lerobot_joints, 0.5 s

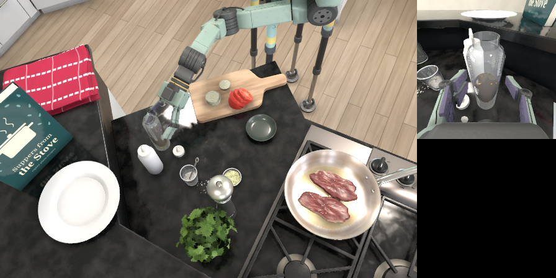R joints 110 82 -62 86 -126 57 -156, 539 -706 1020, 57 -70 -43, -78 -63 0, 77. Torso joints 583. Camera 1109 -579 1980, -45 2 -90, 27 96 -11
{"j1.pos": 109.9, "j2.pos": 81.6, "j3.pos": -61.5, "j4.pos": 86.1, "j5.pos": -125.7, "j6.pos": 57.0, "j7.pos": -156.2, "grip.pos": 65, "t1.pos": 583.4}

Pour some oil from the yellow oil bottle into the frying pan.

{"j1.pos": 107.6, "j2.pos": 81.5, "j3.pos": -62.0, "j4.pos": 82.0, "j5.pos": -125.8, "j6.pos": 54.5, "j7.pos": -157.6, "grip.pos": 63, "t1.pos": 583.4}
